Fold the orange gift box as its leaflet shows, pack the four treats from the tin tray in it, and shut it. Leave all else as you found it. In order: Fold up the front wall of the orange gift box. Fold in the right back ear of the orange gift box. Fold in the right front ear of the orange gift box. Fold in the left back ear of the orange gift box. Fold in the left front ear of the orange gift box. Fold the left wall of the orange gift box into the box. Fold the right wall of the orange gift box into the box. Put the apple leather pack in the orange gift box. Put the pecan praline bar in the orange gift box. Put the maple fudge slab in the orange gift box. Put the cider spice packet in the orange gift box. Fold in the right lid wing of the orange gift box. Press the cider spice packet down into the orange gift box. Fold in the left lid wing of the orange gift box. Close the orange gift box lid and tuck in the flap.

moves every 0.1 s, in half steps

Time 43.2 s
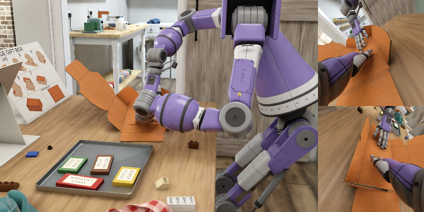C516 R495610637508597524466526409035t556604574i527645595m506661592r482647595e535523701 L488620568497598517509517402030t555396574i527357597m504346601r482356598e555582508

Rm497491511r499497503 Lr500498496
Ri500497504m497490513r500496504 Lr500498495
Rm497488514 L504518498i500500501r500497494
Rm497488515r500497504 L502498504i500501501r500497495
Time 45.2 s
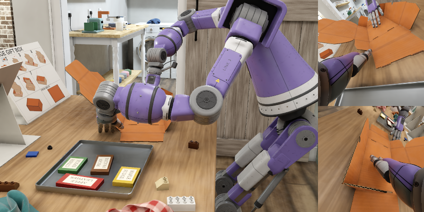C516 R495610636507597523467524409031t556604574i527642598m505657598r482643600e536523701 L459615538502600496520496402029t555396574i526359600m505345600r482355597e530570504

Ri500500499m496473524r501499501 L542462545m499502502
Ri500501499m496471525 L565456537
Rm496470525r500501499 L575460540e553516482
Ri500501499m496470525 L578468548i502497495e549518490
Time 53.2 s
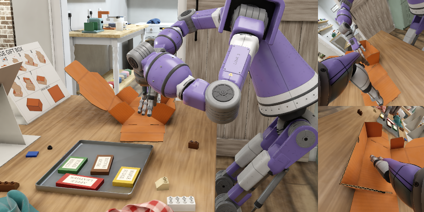C516 R495610636506597522467523408031t556604574i527643597m504655600r483645598e536523701 L492587554500600500485500401072t516513623i515394624m506456574r490460566e540563490

hold
Rm497469524
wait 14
Rm497470524
hold
hold
hold
hold
L492512495502496500500t500493502i500511502
L485520489504492500500t500488501i500516500
Rm496469524 L481528483504488500500t500486501i500516496
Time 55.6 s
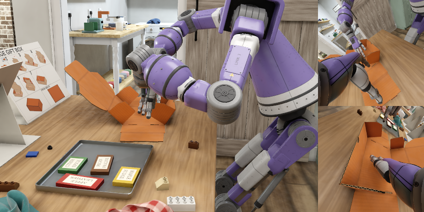C516 R495610636506597522467523408031t556604574i527643597m505655600r483645598e536523701 L491589553500600502488502401061t515507624i515405625m506457574r490460566e542564490

L479530482506486500500i500512489
L478536480508486499500i501512484
L478540480508486499500i501509488
L483544481504488500500t499499496i500503493
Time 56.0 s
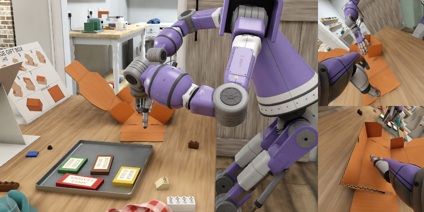C516 R495610636506597522467523408031t556604574i527643597m504655600r483645598e536523701 L487596548500600507498507400042t515496625i516423609m506457574r490460566e546565489

L487546487502492500500t500494492i500501499
L491546491t501488483
L495542492500498500500t501489485i500501500
L498532494t500491497i501506498m500500499r500500499
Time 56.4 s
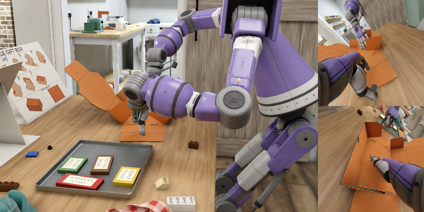C516 R495610636506597522467523408031t556604574i527643597m504655600r483645598e536523701 L485606546500600509502508400029t516485610i516424608m506457574r490460566e549568491

L498524498t499504503i500500499m501500500r500500501
L498518500t499501499i500501500r500500501
Rm497469524 L498512500t500492494i501506498m500500498r500500499
Lt500501497i500499501m499500500r500500499
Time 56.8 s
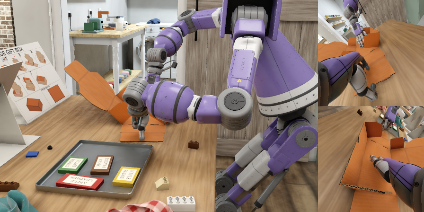C516 R495610636506597522467523408031t556604574i527643597m504655600r483645598e536523701 L485610545500600508502508400025t516482609i517427607m507456574r490460566e549568491

Lt500502500i500499500
Lt500503499i499495502m500500501r500500501
hold
L498504502
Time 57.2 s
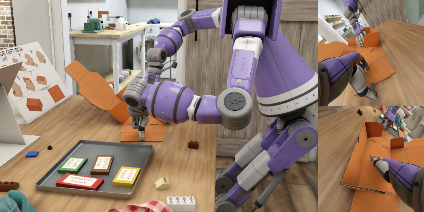C516 R495610636506597522467523408031t556604574i527643597m504655600r483645598e536523701 L485610545500600508502508400027t516483608i516425608m506457574r490460566e549568491

R507524513 L498516502i500499500
R507524510 L498528506
R507524508 L497522514
R506524506m498470523 L498508520
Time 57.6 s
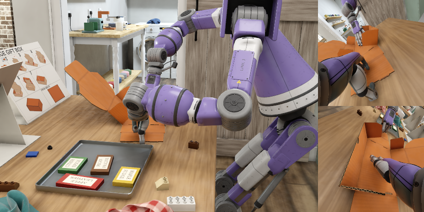C516 R495610635506597522467523408030t556604574i527643597m503654601r483645598e535523701 L485613547500600508502508400027t516483607i516424608m506457574r490460566e549570493

L499504516
Lt500498499
Rm499474520
Lt500497499
Rm500475520 Lt500496499
L499500510
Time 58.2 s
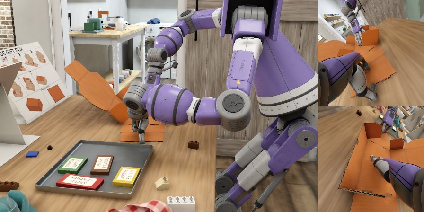C516 R495609634506597522466522408029t556604574i527643597m503652603r483645598e535523701 L485613547500600507502507400030t516485607i516424608m506457574r490460566e549570493

Rm500476520 L499494510
L499486512492500501500t501495498
Rm500476519 L499478514480500500500t501494497
L499472518474500498500
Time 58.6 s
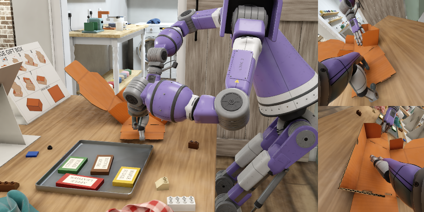C516 R495609634506598521466522409029t556604574i527643597m504652604r483645598e536523701 L484611547500600500502500400029t517485608i516424608m506457574r490460566e547569492

Rm500477518 L500470524470500498500t500494497
Rm500478518 L500472530468502498500t499494497
Rm500479517 L501472534464502497500t499494496
L499476538464500497500
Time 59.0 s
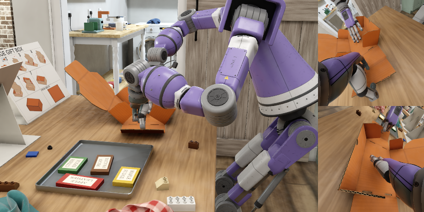C516 R495609634506598521466522409029t556604574i527643597m504651604r483645598e536523701 L485604550501597475502475403029t517484608i516424608m506457574r490460566e537567495

Rm500480517 L499480542466500499500t499494496
Rm500480516 L499486544470500498500t499494496
Rm500481516 L499492544474500498500t498494496e447492538
L501498534484500499500e461486521
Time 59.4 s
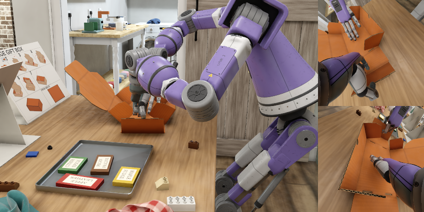C516 R495609635506597522466522409029t556604574i527643597m504652603r483645598e536523701 L485599556501588453502453412026t517482606i516424608m506457574r490460566e525566504

L499504516498500498500e486490499
Rm500481516 L499508490514500499500e518492471
L499510466528502500500t499498498
L498514450542502499500t499499499
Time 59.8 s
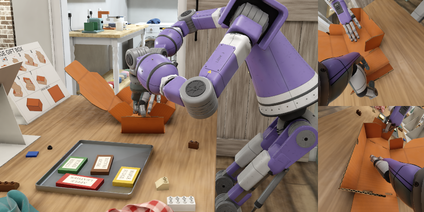C516 R495609635506597521466522409029t556604574i527643597m504653603r483645598e536523701 L485599555501591460502460409023t516478604i516424608m506457574r490460566e527563498

Rm500481516 L498518444552500500500t499501500
L496530452556498502500t500503501
L497542466552498502500t501504502
Rm500482516 L497540482536500501500t501504502
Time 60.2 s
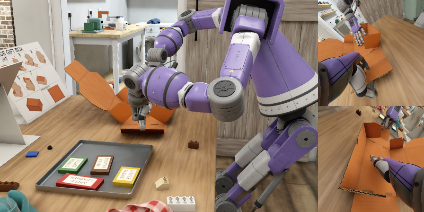C516 R495609635506597522466522409029t556604574i527643597m504653602r483645598e536523701 L485605547501600497502497400025t516480605i516424608m506457574r490460566e544561486

L497532492522500500500
L498522500512500501500
L498514500
hold
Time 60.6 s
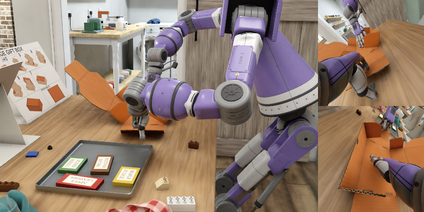C516 R495609635506597522466522409030t556604574i527643597m504653602r483645598e536523701 L485610547500600509502509400027t516482607i516424608m506457574r490460566e547563487

hold
hold
L499508516
Rm500482516 L498510532
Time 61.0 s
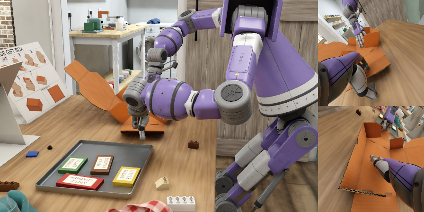C516 R495609635506597522466522409030t556604574i527643597m504653602r483645598e536523701 L485611548500600508502508400027t516482607i516424608m506457574r490460566e547563487

L498486548
L499454560502498500500
L499430560
L498418558
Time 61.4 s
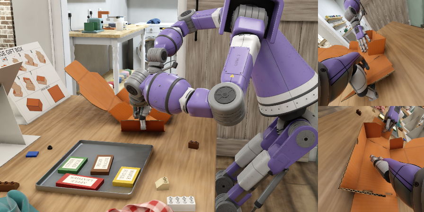C516 R495609635506597522466522409030t556604574i527643597m504653602r483645598e536523701 L485602559500600509503509400028t516483607i516424608m506457574r490460566e543565490

Rm500483516 L497418566
L498430576
L497444587
L497460594
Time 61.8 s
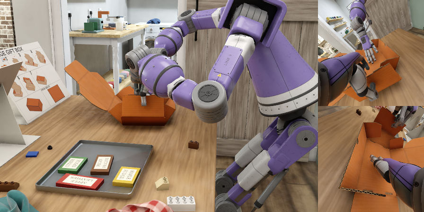C516 R495610635506597522466523409030t556604574i527643597m505654602r483645598e536523701 L485587575500600509503509400028t516483607i516424608m506457574r490460566e531565498

Rm500482517 L498478598
L498496602t499498499
L498514582
Rm500483516 L499524560t499498499
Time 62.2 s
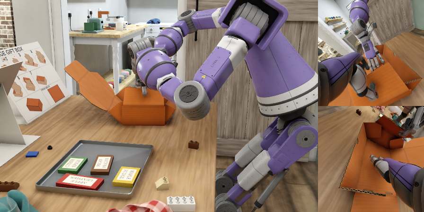C516 R495610635506597522466522409030t556604574i527643597m505654602r483645598e536523701 L485584593500600508503508400028t516483607i516424608m506456574r490460566e522569513

Rm499483516 L499518534t500499499
hold
L496504500500500500500
L498502494
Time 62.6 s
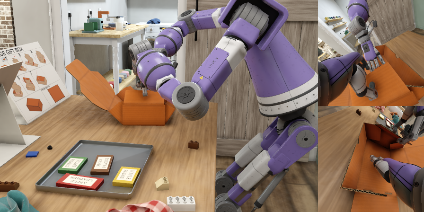C516 R495610635506597522466522409030t556604574i527643597m504654602r483645598e536523701 L485587599500600508503508400026t516481606i516424608m506456574r490460566e521570516

Rm500483515 L498492474e509498485
L496484448t500501500
L496484420
Rm499482516 L497486404
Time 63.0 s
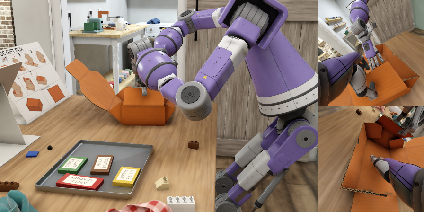C516 R495610635506597522466522409030t556604574i527643597m505654601r483645598e536523701 L485584589500600509503509400026t516482606i516424608m506456574r490460566e524568509

L498474402m500500501
L497462408
Rm500482516 L496460424
L497468440
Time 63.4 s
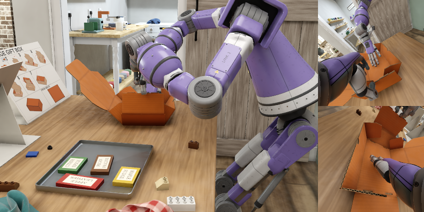C516 R495610635506597522466522409030t556604574i527643597m504653602r483645598e536523701 L485577570499600509503509400027t516482606i516424608m506457574r490460566e530561495

L497482466
hold
Rm500482517
hold
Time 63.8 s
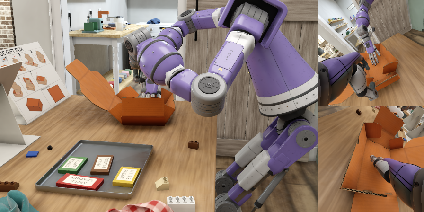C516 R495610635506597522466522409030t556604574i527643597m504654601r483645598e536523701 L485574566500600509503509400027t516482606i516424608m506457574r490460566e531559492

Lt500501501
Lt501502504i500497505m500500504r500500501
Lt503509513i500488514m499498520r500501513
Rm500482516 Lt503519516i502477516m498478541r499493537
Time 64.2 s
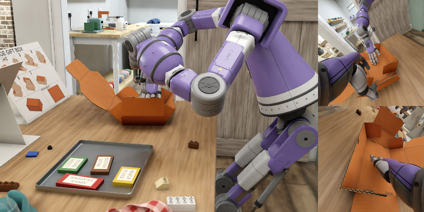C516 R495610635506597522466522409030t556604574i527643597m504654602r483645598e536523701 L485574566500600508503508400037t518488616i516414619m505457588r490462575e531559492

Lt499525512i504476509m498445544r497456553
Lt497520504i505486502m499447528r498439540
Lt498510500i503495500m500461508r499449516
Lt498504499m500483500r500476500
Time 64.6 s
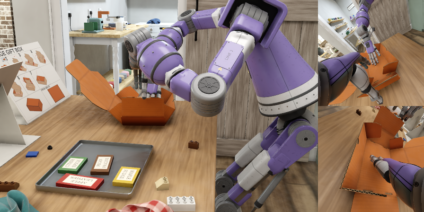C516 R495610635506597522466522409030t556604574i527643597m504653602r483645598e536523701 L485574566500600508503508400096t516511623i521395624m504399626r488403623e531559492

Lr500487498
Rm499482516
L498502494
R509524509 L497502484
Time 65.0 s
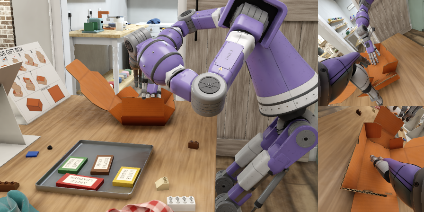C516 R495610635506597522466522409030t556604574i527643597m504653602r483645598e536523701 L485574566500600508503508400096t515512623i521395624m504394626r487393622e531559492

R509524507 L496502474
R508524495 L498502470
R507524481 L498500472
R506526473m501482516 L496500474
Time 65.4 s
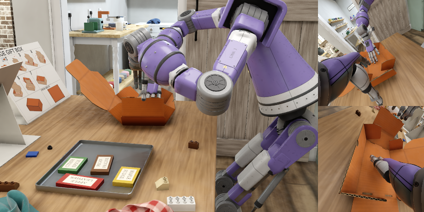C516 R495609632505598521465522409028t556604574i527643597m501650605r483645598e535523700 L485574559500600509503509400096t515512623i521395624m504394626r487393622e534557489

R508530469m502486513 L494502478
R508530471m504487512 L495504484
R508530471 L497502490
R508530475
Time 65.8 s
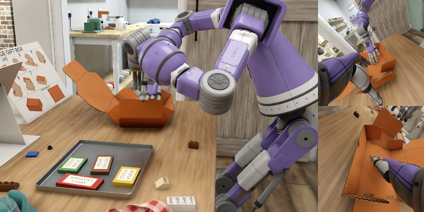C516 R494609626505598520464521409027t556604574i527643597m499649607r483645598e532524697 L485574557500600508503508400096t515512623i521395624m504394626r487393622e535556487

R509530485
R510530499m506489510 L496502498
R509528511m507489510
R509528515m508490510e472496472
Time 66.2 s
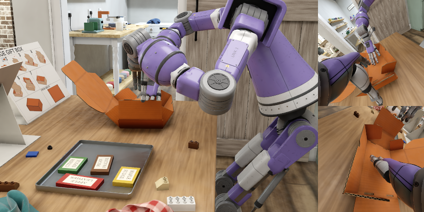C516 R494609626505598521465522409029t556604574i527643597m499652604r483645598e531525696 L485574556500600508503508400096t515512623i521395624m504394626r487393622e535556487

R509528513m509490510
Rm510489511
Rm510487512
Rm511487513
Rm512487513
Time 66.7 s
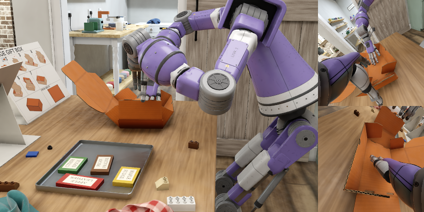C516 R494610627506597522464523409031t556604574i527643597m501655600r483645598e530524696 L485574557500600508503508400096t515512623i521395624m504394626r487393622e535556487

R510516497m512486514 L504500500t500496501i500507501m500504500r500504500
R505502486 L520498500t500491501i500513501m500510500r500510500
R502482478 L536498501t500488501i500514501m500511500r500512500e523502488
R499458484m506486512 L546496502t500487500i500511500m500511500r500512500
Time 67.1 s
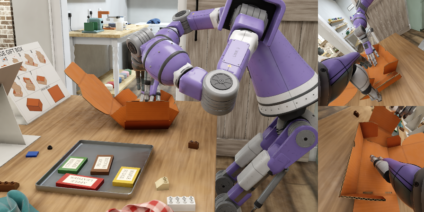C516 R494607624509597525465526410028t556604574i527643597m512649607r483645598e528523694 L489574557500600508503508400083t515503624i521407626m504403625r488403622e538556485

R500436496m503490508 L552494504t500488500i500511500m500512500r500512500
R499412508m496501499e502446506 L561494505502502500500t500488500i500510500m500512500r500512500
R493412519496498496500m493509493e517450519 L565498509t500489500i500504500m500512500r500512500
R478440524477496494500m492510491e535484533 L561502511500504498500t500495500i500505500m500505500r500505500
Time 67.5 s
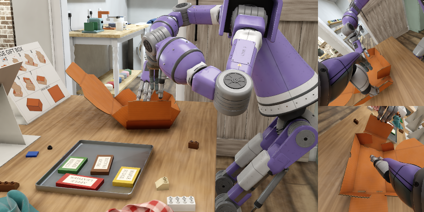C516 R494591625511596527467529410025t556604574i527643597m510644611r483645598e529513696 L501573558499600509502509400055t515488624i521419626m504418626r488418622e546554481

R462476527459494493500m494509491 L556510518500508498500t500497500m500505500r500504500
R452510526449492494500 L550518524500512500500i500502500m500501500
R452534524445492492500 L544526529500514500500t501487499i500507499m500505499
R450544522445494492500 L539532531500516498500t500498500i500501500m500501500
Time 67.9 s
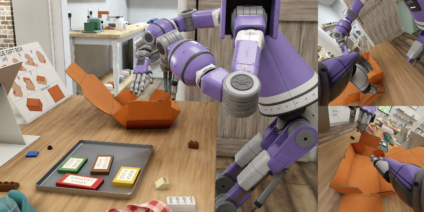C516 R485591629515599494474499404030t556604574i527643597m505653602r483645598e536524701 L512576562500600509495509401046t515483624i521423625m504422625r488421622e550556480

R450546522445494494500 L535538531500514498500
R449548520445494494500 L531544534500514500500
R455550517449492492500 L527548534500510500500
R471554512463492489500 L522552530500506500500
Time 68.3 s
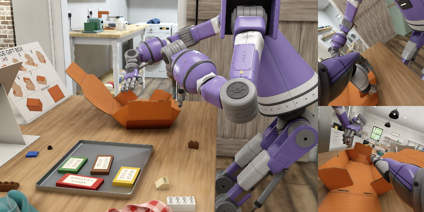C516 R475599632522588458478462410030t556604574i527643597m504653602r483645598e533542692 L519585570501600508485509401046t515483624i521423626m504422626r488422622e551561485

R491554509475490486500e463562417 L522556526e524534522
R512544505489488485500e473546434 L520554525502502500500
R528534504497484486500 L516548521
R539524505501480490500r499500500 L512542519
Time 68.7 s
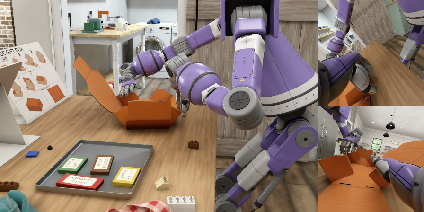C516 R475606633531580448480452414030t556604574i527643597m504653602r483646596e527551678 L523595574502600509483509402046t515484624i521423626m504422626r488422622e556568489

R547524506503476490500r499499501 L501532516500498500500
R551526508505474490500 L479520510498490500500
R549528506505476488500r498496505 L460510505498484500500r500497501
R546528504505480488500r497495506 L456506505500482500500m498499500r501497501
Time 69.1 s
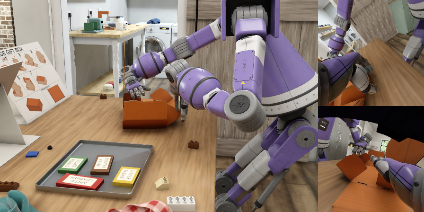C516 R484609635542578454494452412030t556604574i527643597m504653602r484648593e527553677 L522600577501600509487509401046t515484624i521423626m506422626r487424621e556570491

R540526503505484490500r498495506 L454502504500482500500r501496501
R528524502505490490500r498494506 L454504506498482500500m496497500r501495502
R510518499504498496500r499495505 L460506505498484498500m496498500r502496501
R500516496505508512500t501499501 L476502504498490498500m497497500
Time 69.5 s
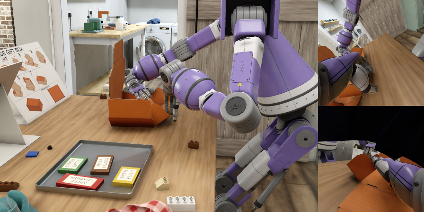C516 R490611635548577458499453412029t555604573i527643597m504653602r481642600e528554677 L512600578500600510500510400045t515484624i521423626m505424625r486421622e554572494

R496514494504514524500r500500501e534496548 Lm496497500r503497501
R492512495502516530500r500502499e538494551
R492512495500516530500t501499501r501503497 Lr503501501
R489510493500516530500t499500501 Lm498498500r502502500
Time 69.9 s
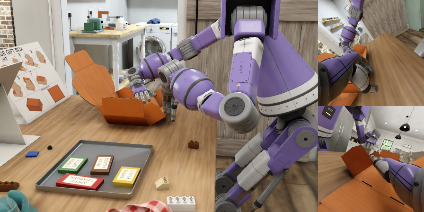C516 R488614634530585456499454411030t556603574i527643597m504653602r481643600e536554687 L512601578500600509502509400046t515484624i521423626m503422625r487418622e553572494

R490506495500514526500t501500500 L506496494500502500500r502503500
R496502494499508516500t499501500 L521488480500506500500r502504499
R497500492 L527480458500508500500m499498500e523468460
R499500492 L517478429500506500500r502505499e534446441
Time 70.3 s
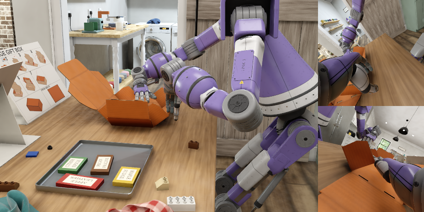C516 R486615632513588454499454411030t556604575i527643597m504653602r482644598e540554691 L515598574500600509499509400047t515484624i521423626m502421625r488420622e556569490

R499500492t501500500 L505478407m501500500e541426431
L500478398m501501500r499501500e547418436
R502502498 L498480398m501502500r499499500e552428450
Rt499500500 L498480398m501501500e556450470
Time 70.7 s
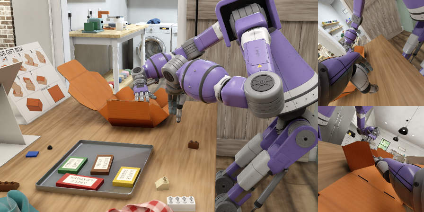C516 R486615631513588454499454411030t557603574i527643597m504653602r482644598e540554690 L515594556500600509497509400047t515484624i521423626m503421625r489423621e566553476

Rt498501500 L487482405504498502500r499499500
L460484419515496509500
Rt500501500 L434492445525494516500
Rt500500499 L414500473532490524500
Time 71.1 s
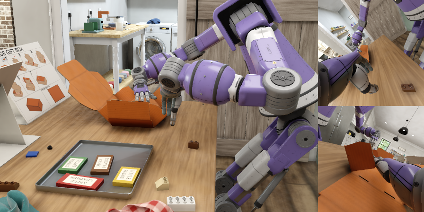C516 R486615631513588454499454411030t556604574i527643597m504653602r482644598e540554691 L507590537493598520499520402046t515484624i521423626m504422625r487422621e574553477

Rt501500500 L403504493536488525500
Rt499500500 L402506504536490525500
L408506507534490525500
L426506508528492520500
